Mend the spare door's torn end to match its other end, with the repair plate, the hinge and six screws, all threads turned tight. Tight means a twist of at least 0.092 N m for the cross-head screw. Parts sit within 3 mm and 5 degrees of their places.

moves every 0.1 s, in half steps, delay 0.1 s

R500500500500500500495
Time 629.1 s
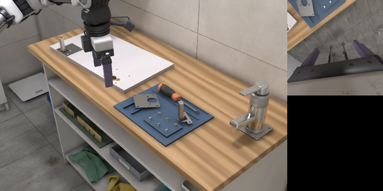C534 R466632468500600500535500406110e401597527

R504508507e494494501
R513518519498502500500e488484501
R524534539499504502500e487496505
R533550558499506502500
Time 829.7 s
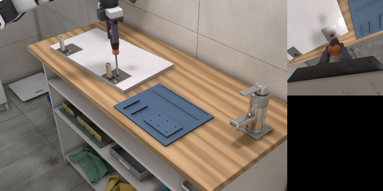C534 R466645551501600500549500413031e379607536

R501492498500444500500
R501496498500406500500
R501500498498388500500
R503500497498384500500
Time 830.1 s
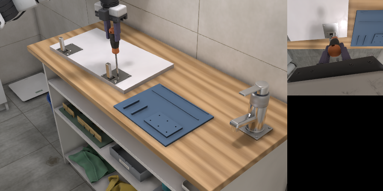C534 R466644551500600500585500447031e379605536

R503498497500384500500
R503498497500384500500
R504500499500384500500
R504500501500384500500
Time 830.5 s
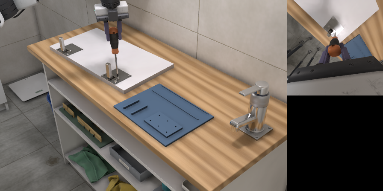C534 R467644550500600500591500541031e380603535

R504500501500384500500
R503498503500384500500
R503498503500384500500
R503500503500384500500
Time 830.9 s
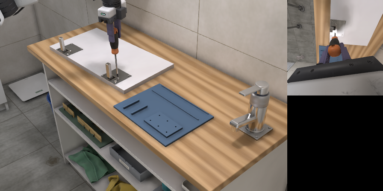C534 R468644551500600499528500596031e380600535

R501500504500384500500
R501498504500382500500
R499498504500382500500
R499500504500384500500
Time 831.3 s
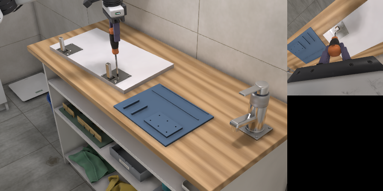C534 R468644552500600499444501583031e380597534

R497500505500384500500
R497500503500384500500
R497500503500384500500
R496498501500384500500e495488497
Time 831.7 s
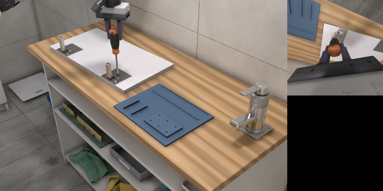C534 R468644552500600500401501511031e380594533

R496498501500384500500
R496500501500392500500
R496504501498432500500
R498508500498484500500
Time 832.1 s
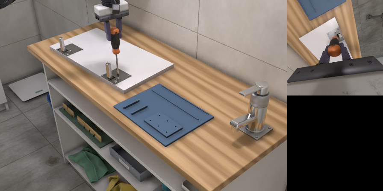C534 R467645552501600500418500443031e379591532

R502508500500544500500
R504504499500594500500
R506502499500616500500
R504502499500620500500
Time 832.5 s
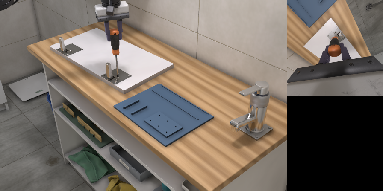C534 R468645552500600500400500495031e380594533

R503502497500620500500
R503502495500620500500
R503502495500618500500
R501502496498618500500
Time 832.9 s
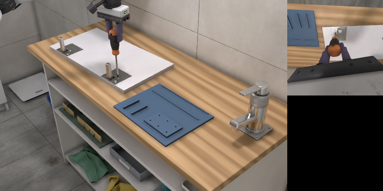C534 R468645552500600500433500574031e380597534

R501502496498620500500
R499502496498620500500
R499502494500620500500
R497502495500618500500
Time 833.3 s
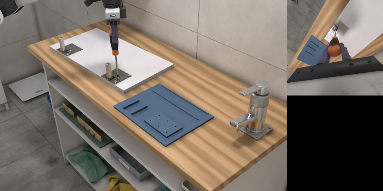C534 R468646551500600500516500599031e380600535

R497502497498618500500
R498502499498620500500
R496502499500620500500
R496502499500618500500
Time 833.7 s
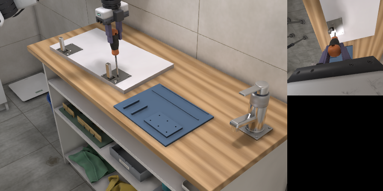C534 R467646550500600500587500549031e379603535

R496502499500618500500
R496502501500620500500
R497502503500620500500
R497502503500618500500
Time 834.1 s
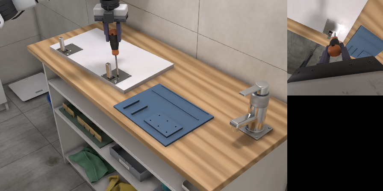C534 R466646551501600500593499464031e379605536

R499502502500618500500
R499502504500612500500
R500502502500570500500
R500502500500526500500
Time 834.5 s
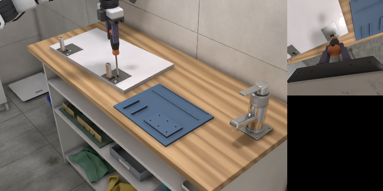C534 R466646551500600500545499411031e379606536

hold
hold
R500496500498494500500
R500492500498480500500
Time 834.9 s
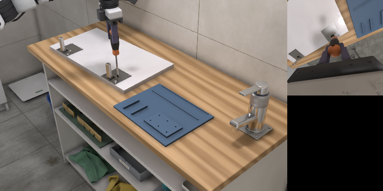C534 R466646551500600500544500410031e379606536

R501492498500444500500
R501496496500406500500e502498500
R503500495500388500500
R503500497500384500500
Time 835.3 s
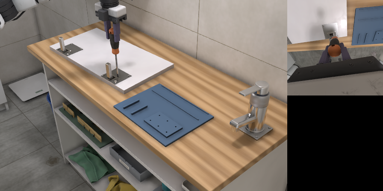C534 R466645551500600500581499442031e379606536

R504498499500384500500
R504498499500384500500
R504500499498384500500
R504500501500384500500
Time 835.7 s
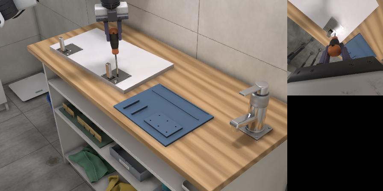C534 R467645550500600499594500535031e380603535

R504498501500384500500
R502498501500384500500
R503500503500382500500
R503500503500382500500
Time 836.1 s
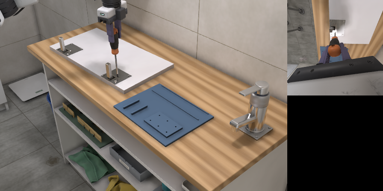C534 R468645551500600500534500594031e380601535

R501500504500384500500
R501498504500384500500
R499498504500384500500
R499500504500384500500
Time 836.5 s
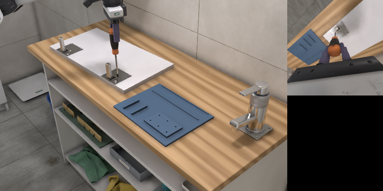C534 R468645551500600499459501591031e380598534

R499500504500384500500
R497500503500384500500
R497500503500384500500
R495498503500384500500
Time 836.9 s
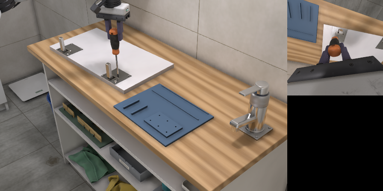C534 R468645552501600500404501528031e380595533

R496498501500384500500
R496500499500392500500
R498504499500432500500
R498508500498482500500
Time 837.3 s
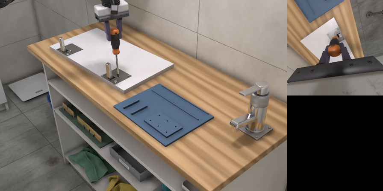C534 R467645552501600500414501448031e379591532

R502506501498544500500
R504504499500594500500
R505502497500616500500
R503502497500620500500
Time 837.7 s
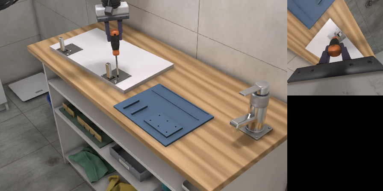C534 R468646552500600500401500490031e379593532

R503502497500620500500
R503502497498618500500
R503502497498618500500
R501502496498620499500
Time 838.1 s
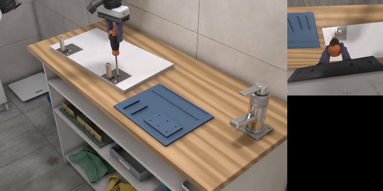C534 R468646552500600500430500571031e380596533

R499502494500620498500
R499502494500620500500
R499502496500618500500
R497502497498618500500
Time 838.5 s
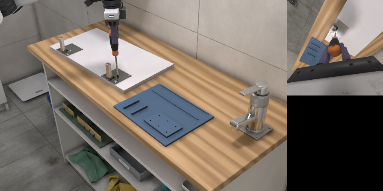C534 R468646551500600500522500598031e380600535

R497502497498620500500
R497502497500620500500
R496502499500618500500
R496502499498618500500
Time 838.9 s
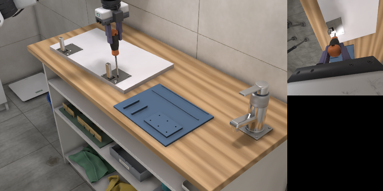C534 R467646550500600500590499544031e379603535

R496502501498620500500
R496502501500620500500
R497502503500618500500
R497502503500618500500
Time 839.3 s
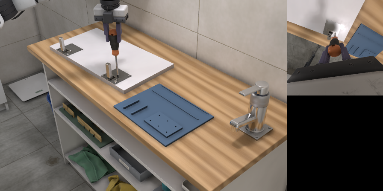C534 R466646551500600500591499458031e379605536

R499502502500620500500
R499502502500612500500
R500502502500570500500
R500502502500526500500
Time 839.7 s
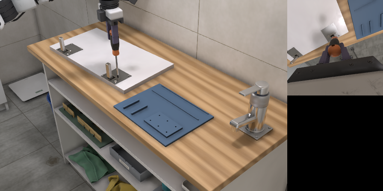C534 R466646551500600500539500408031e379606536

hold
R500502500
R500500500500498500500
R500496500500494500500
R500492500500482500500
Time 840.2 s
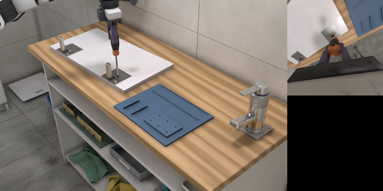C534 R466646551500600500537500407031e379606536

R501492498500444500500e502500500
R501496496500404500500
R503500495498388500500
R503500497498384500500
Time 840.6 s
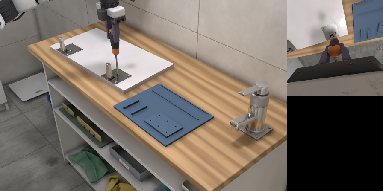C534 R466645551500600500578500437031e379606536

R504500499500384500500
R502500500500384500500
R502498500500384500500
R504498499500384500500
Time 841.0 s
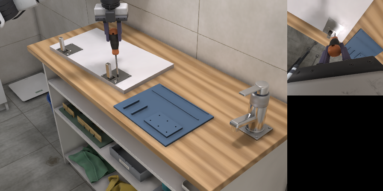C534 R467645550500600499598500518031e379603535

R504500499500384500500
R504500501500384500500
R503498503500384500500
R503498503500384500500
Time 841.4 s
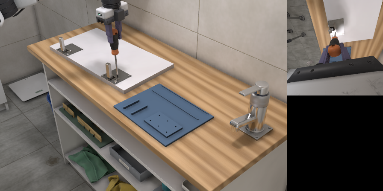C534 R468645550500600500559500581031e380602535

R503500503500384500500
R501500504500384500500
R499498504500384500500
R499500504500382500500
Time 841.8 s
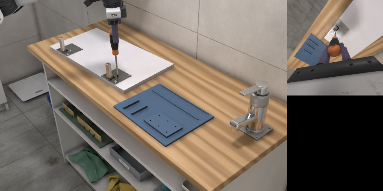C534 R468645551500600500466500594031e380598534

R499500504500382500500
R497500505500384500500
R497498503500384500500
R496498501500384500500
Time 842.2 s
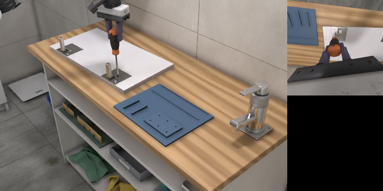C534 R468645552500600500410501544031e380596533

R496500501500384500500
R496502501500392500500
R496504501500432500500
R498506500500482500500
